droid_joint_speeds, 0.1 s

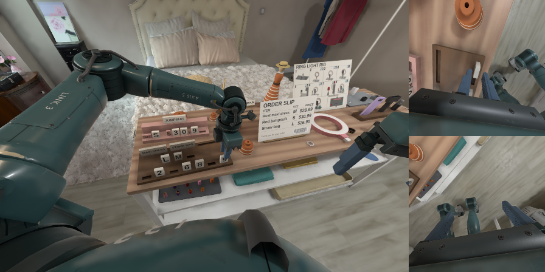R joints 122 64 -100 126 -68 97 -118, 338 -243 903, 0 0 -100, 0 -100 0, 110. L joints 97 21 -106 96 -85 75 15, 449 50 739, 1 0 -100, -85 -52 -1, 24. Torso joints 212. Base. Head 17 44. Camera 108 24 1144, 69 21 -70, 29 -96 0

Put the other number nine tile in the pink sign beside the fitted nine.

[0.00, 0.00, 0.00, 0.00, 0.00, 0.00, 0.00, 0.00, -0.12, -0.03, -0.07, -0.04, -0.11, -0.10, 0.02, 0.79, 0.000, 0.000, 0.000, 0.00, 0.00, 0.00]
